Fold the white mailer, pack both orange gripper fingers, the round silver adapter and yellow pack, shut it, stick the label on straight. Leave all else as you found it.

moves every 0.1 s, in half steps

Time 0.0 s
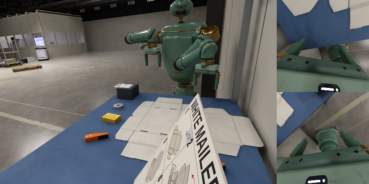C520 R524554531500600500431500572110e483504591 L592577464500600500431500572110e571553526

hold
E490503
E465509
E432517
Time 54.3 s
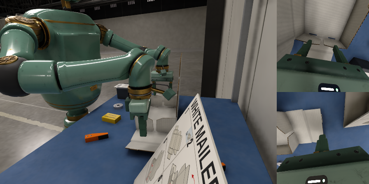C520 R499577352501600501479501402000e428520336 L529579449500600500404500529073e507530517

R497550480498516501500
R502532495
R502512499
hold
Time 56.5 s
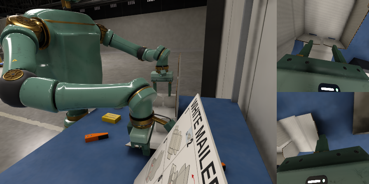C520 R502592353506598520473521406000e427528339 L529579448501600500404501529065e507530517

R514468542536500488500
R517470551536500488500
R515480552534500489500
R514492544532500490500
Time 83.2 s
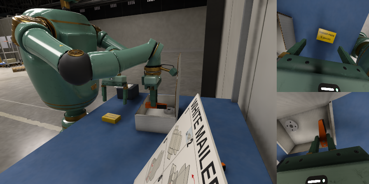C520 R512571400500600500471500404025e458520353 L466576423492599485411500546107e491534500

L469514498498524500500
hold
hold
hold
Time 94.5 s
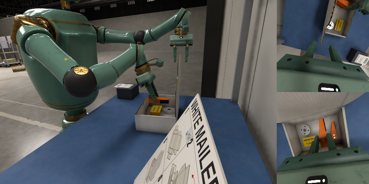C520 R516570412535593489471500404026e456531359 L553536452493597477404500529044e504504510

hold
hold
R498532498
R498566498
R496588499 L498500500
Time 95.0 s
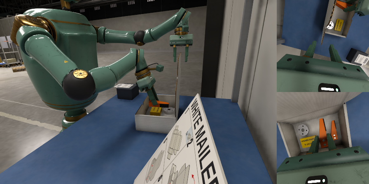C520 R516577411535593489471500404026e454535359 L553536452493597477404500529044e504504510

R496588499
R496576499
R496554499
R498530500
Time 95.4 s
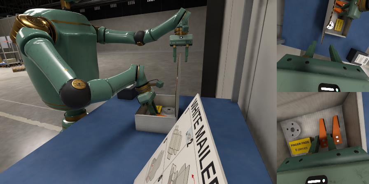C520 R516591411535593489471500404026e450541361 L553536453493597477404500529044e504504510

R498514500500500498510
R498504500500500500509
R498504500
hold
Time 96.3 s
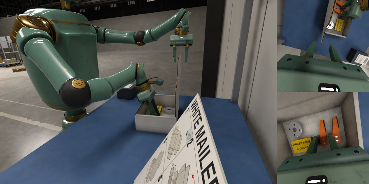C520 R515586411536593489471500404035e451540360 L553536453493597477404500529044e504504510

R500384500500496500500
R501384496502484502500
R502384491503470503509
R503384487506454507500
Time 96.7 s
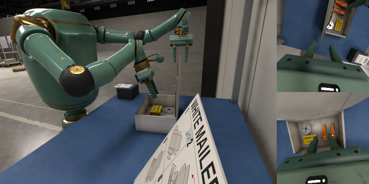C520 R516562410536593495483501402040e456529355 L553536453493597477404500529044e504504510

R503384485506444509500
R503382483507440505500
R504386479509438502500
R508410460510438498500e486472474
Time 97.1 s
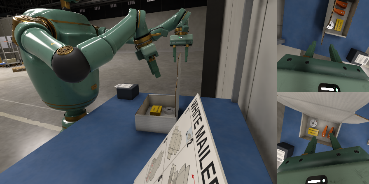C520 R517538407531594514525506403044e456516348 L553536453493597477404500529044e504504510

R513438436511438496500e476498474
R518468410510440492500e466516475
R520490393512442487500e467522480
R523498387513442485500e475520487
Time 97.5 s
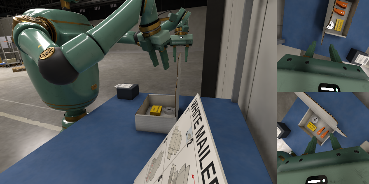C520 R520530389526590534564511424044e450518344 L553536452493597477404500529044e504504510

R523506387513442483500e489514496
R520528404512444479500e498520509
R515552425512446477500
R510562449510456479500
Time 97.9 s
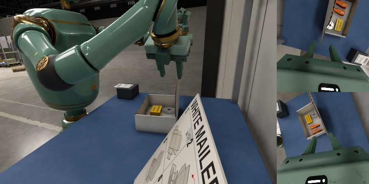C520 R525535369519582553591506458044e449522345 L553536453493597477404500529044e504504510

R504554471507470484500
R501534487504484491500
hold
hold
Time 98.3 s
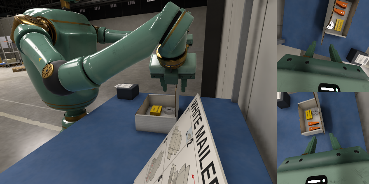C520 R526543364517578560596500472044e450525347 L553536452493597477404500529044e504504510

hold
hold
hold
R505512513498500502500 L497518495500500502500
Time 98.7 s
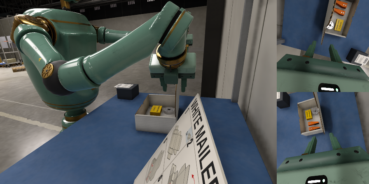C520 R526543365517579559596500472044e450525347 L553536452493597477404500529044e504504510

R510528527 L496538489501500504500
R512542536500500502500 L495552487
R512544536 L495554487
R509538531 L494546489
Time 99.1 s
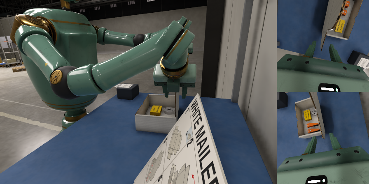C520 R528552372516579559596502472044e451529351 L552547449491597477404498529044e503509508

R505526522 L494532493
R501516514 L497516495
R499504504500500500460 L498506498500500500460
R498498500500500500460 L498500500500500500460
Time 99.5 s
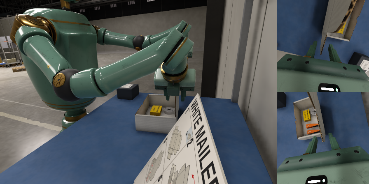C520 R529555374516579559596502472023e451532353 L551550449491597477404498529024e502511507

R500498500500500500461 L498498502500500500461
R500500500
hold
L500498500
R496500501500504500500 L498498500500496500500
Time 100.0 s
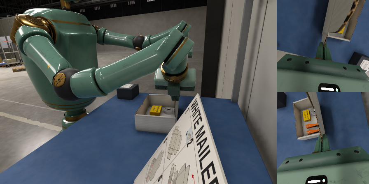C520 R529555374516579559596502472002e451531353 L551550449491597477404498529002e502512507

R491500504500524500500e470530494 L492498502502476500500
R481500508498546500500e444548487 L484498503502454500500
R475500516498562500500e428554487 L476498503502438500500e496528540
R472500520498572500500e424550490 L473498500502428502500
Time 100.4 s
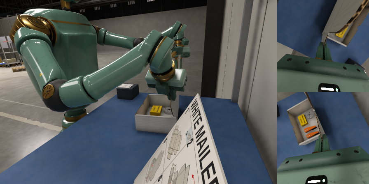C520 R526555376533579552584501445002e441540351 L549550449499597476400499500002e502516514

R472500524498576498500e432546498 L471498496502422500500
R476500530497578497500e446542507 L470498494502420498500
R476502534499578494500e462540522 L469500490499420496500
R479504537498578492500e479540537 L471502488497422495500
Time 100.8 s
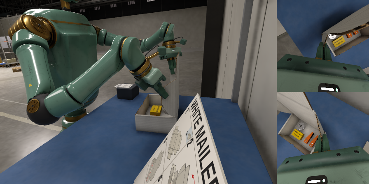C520 R521555381558578524539499408002e429549352 L543550448515597479416501445002e501518520

R482506539498576490500e492546557 L468504486494422493500
R484508538499572486500 L470504486492426490500
R486512538500566480500 L468506486488432484500
R483516534500556473500 L467510489486442481500
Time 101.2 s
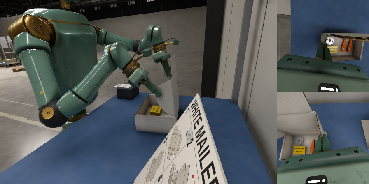C520 R518556387569572492491498400002e427560367 L537551445531594485453502412002e501519521

R480522529499540467500 L466516493484458473500
R476526521494526462500e439518501 L465522499483474467500
R473532516491512459500e430502470 L464528504484488463500
R472536512487502458500e428494458 L465532507485496458500
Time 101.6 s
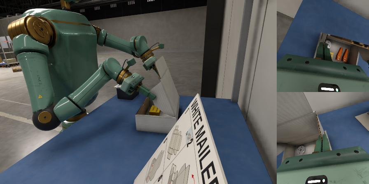C520 R513561392582548469463504407002e415564369 L530556445558580485479497402002e498526524

R473540510485498456500e435490463 L465536507487500456500
R477540509485498458500e448492476 L469536507489502457500
R481538506482494463500e463492481 L475536507493506458500
R482534504481492469500e476490483 L481532508496510464500
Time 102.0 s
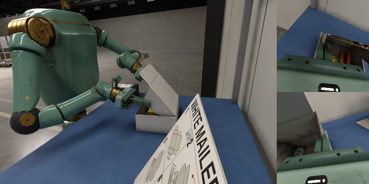C520 R508568393593517467466506406002e403562363 L524564447580556479477495403002e492536530

R489522504486494483500e488494490 L489520504499508478500
L494508501
L498502498
hold
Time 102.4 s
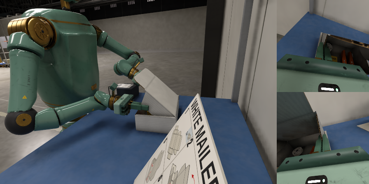C520 R507571394595507469468503405002e402561361 L522566447585548476474497403002e490537531

L498500498502502500522
hold
R500502502 L494496501502502500540
L472482512502504502540
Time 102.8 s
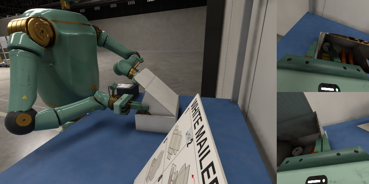C520 R507571394595508469469503405002e402561361 L521566447584548475473497404054e490537531

L456468524507508503514
L473468536522526510500
L499472545536546517500e535404578
L519478553545558521500e534370593
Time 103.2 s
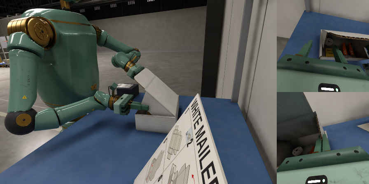C520 R507571394595507469469503405002e402561361 L516560454576557468456508411068e493529542

L524478554548562523500
L524470544548564523500
L521464530548562525500
L518450506548562525500
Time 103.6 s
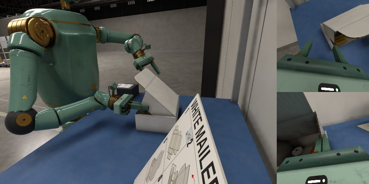C520 R507571394595507469469503405002e402561361 L520555463549580464420524445068e495505555

L515436485546562525500
L510428471546564523500
L509428465546562523500
L502440451541552520500
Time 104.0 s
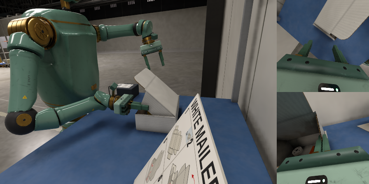C520 R507571394595507469469502405002e402561361 L523541459520596479402519495068e501487542

L495458429532542516500
L488478404522530510500
L482492387516520507500
L479500380511514504500
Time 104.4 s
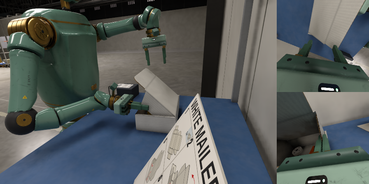C520 R507571394595507469469502405002e402561361 L521536440507600494403508522068e504481514

L476504378509512502500
L473516383504508501500
L469526394502504500500
L466534436
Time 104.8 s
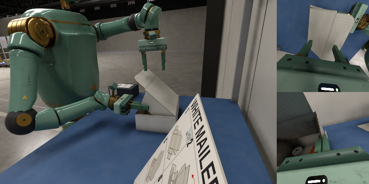C520 R507571394595507469469502405002e402561361 L515539415504600499404504529068e497483486

L468538482
L471542508
R500502500 L476542511
L479548508
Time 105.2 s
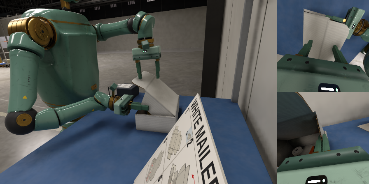C520 R507571394595506469469502405002e402561361 L509546414505600499404505529068e498487486

L485550505
L496548501
L506544499500500500496
L514542497499500494500
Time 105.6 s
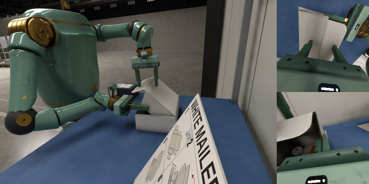C520 R507572394595507469469502405002e402561361 L508555414505600499404505529063e498492486

L520536496495500487487
L520526496492500473500
L518522496488498462490
L520512496487500456490
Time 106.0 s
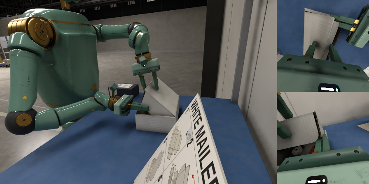C520 R507572394595507469469502405002e402561361 L512560413523597493407524528043e499494488

L520508496486500454490
L523500495485498450490
L520496496483500448478
L514494497489500466500
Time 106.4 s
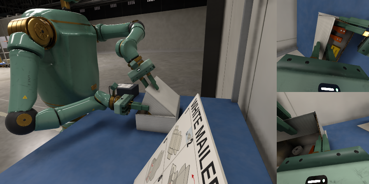C520 R507571394595508469469502405002e402561361 L515560412552584485419554524020e499491488

L502500500496500489500
hold
hold
R498500500500498498520
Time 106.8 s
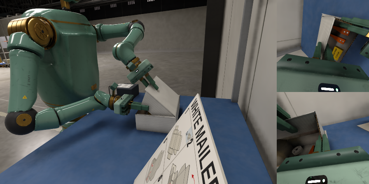C520 R507571394595508469469502405002e402561361 L516559411560578482425562522012e498491487

R490500502498498498500
R467498509498498500500
R443494518 L498502502500500500507
R429490521 L493510504
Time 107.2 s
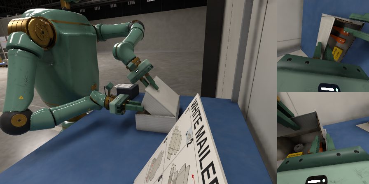C520 R502571395595508471470501405022e397560360 L516559411560578482425562522012e499491488

R433488520 L483520506500500502508
R460492513e477496499 L477528507500500498500
R487496505 L477532507499500494507
L479536507
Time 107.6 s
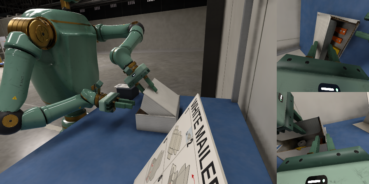C520 R491569399595508471470501404022e391560360 L512564413561577482427564522035e498494486

R500500500 L481534506500500502505
L483534506501500506500
L485530505502500510512
L481522506506498519500
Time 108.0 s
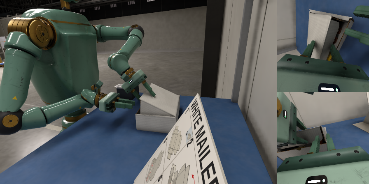C520 R491569399595508470470501405022e391560360 L508571414559579482425562523053e498498486

L475514507509498531525
L469512509509500535500
L470516511509500531504
L473524508507500521500
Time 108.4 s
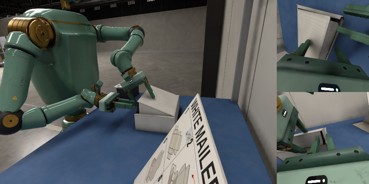C520 R491569399595508470470501405022e391560360 L503574416541590488413543526083e498499488

L482526504504500511500
L490528502
L494528501
L496526501
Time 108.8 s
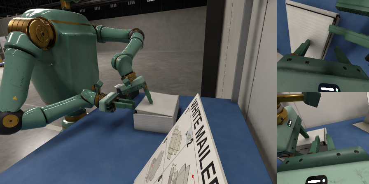C520 R491569399595508470470501405022e391560360 L501580416537592489411538526083e498503487

L496522501500500502500
L498512500
hold
hold
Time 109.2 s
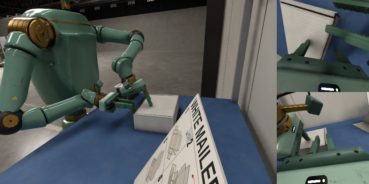C520 R491569399595508470470501405022e391560360 L500582416537592489411538526083e497505487

L500462502e505468505
L504426509498502498500e514442516
L520422537493504485500
L535438568490506473460
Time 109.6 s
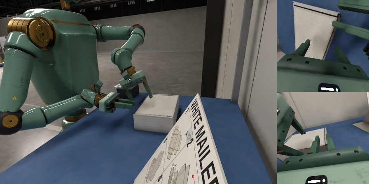C520 R491570398595508470470501405022e391560360 L502571419540591487413542527082e500496491

L550450590486508464460
L554458601485510460460
L555462605485510458475
L555462603485508456500
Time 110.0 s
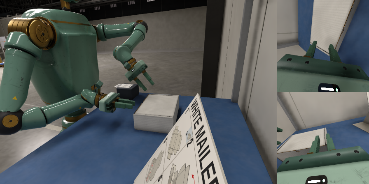C520 R491569398595508471470501405022e391560360 L511563437559577476428564527041e505490513

L545468585488506464500
L532476563492504473500
L517486533497502484500
L506496511
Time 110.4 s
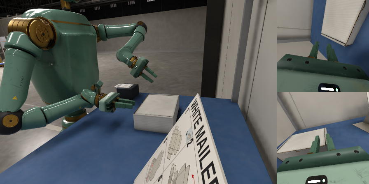C520 R491569399595508471470501405022e391560360 L519557453573560468445580524027e504490529

hold
L500500500500500500500
hold
hold
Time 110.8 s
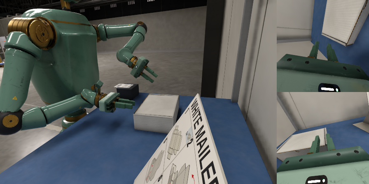C520 R491569399595508470470501405022e391560360 L519557453574559467446581524027e504490529

hold
hold
hold
L502500500
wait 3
B498501501
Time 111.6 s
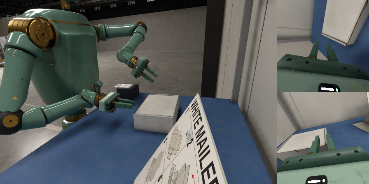C520 R491569399595508470470501405022e391560360 L520557453574559467446581524027e504490529

B493503501
B486507500
B479511500
B472515501
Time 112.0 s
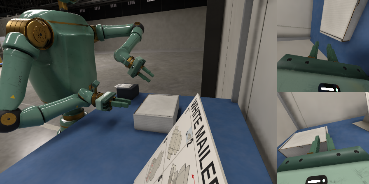C520 R485570403595508471470501404022e386560364 L514557458574559468446581524027e499490533

B465518502
L496498503 B459521502
B454524501
B450526501
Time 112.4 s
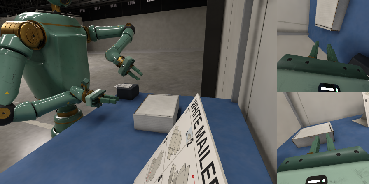C520 R470569417595508471471501404022e372560376 L498557471574559468446581523027e484490546

B447527502
B445528502
B444529502
B445529502
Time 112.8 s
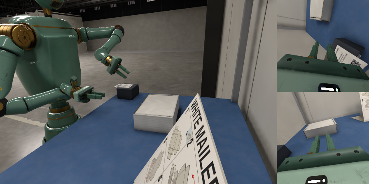C520 R449569434596508472471501404022e352560392 L477557489574559468446581523027e464490562

B446528502
B448526502
B452524502
B456523501
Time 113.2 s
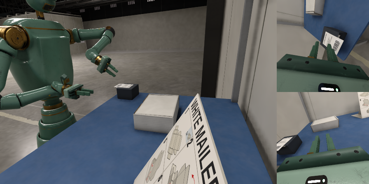C520 R431569449596508472472501404022e334560407 L458557504575559469446581523027e444490578

B463520501
B468517501
B475513501
B483509501
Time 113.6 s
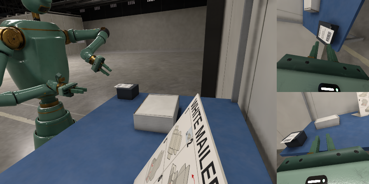C520 R420569458596508472472501404022e322560417 L447557513575559469446581522027e431490588

B490505500
hold
hold
hold
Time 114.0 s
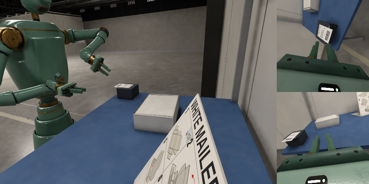C520 R419569459596508472472501404022e319560419 L446557514575559469446581523027e429490590

hold
hold
L504524497493500485500
L507548495488500470500
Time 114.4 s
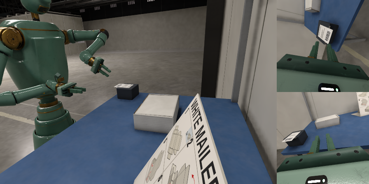C520 R419569459596508472472501404022e319560419 L447561514579553467451585520027e429493589

L507564493484500460500e488626490
L507566493481500455500e477634494
L513566491482500457500e468624492
L524558487482500461500e467598486
